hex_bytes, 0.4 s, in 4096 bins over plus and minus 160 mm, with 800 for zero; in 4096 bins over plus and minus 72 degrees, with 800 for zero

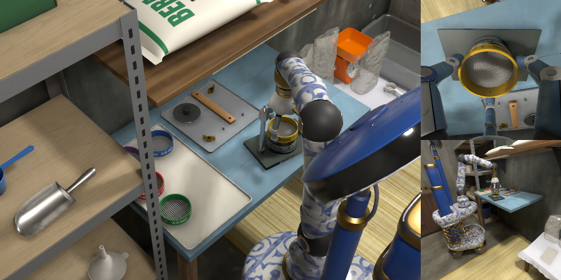R 215 1249 1185, 1 100 -1, -100 1 -2, 85, tips 0 -54 147, 42 24 146, -43 24 146. Base. Camera 2091, 0 74 67, 100 0 0

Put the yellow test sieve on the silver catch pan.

7F180380C8017FA800827800800800800800800800800800800800800
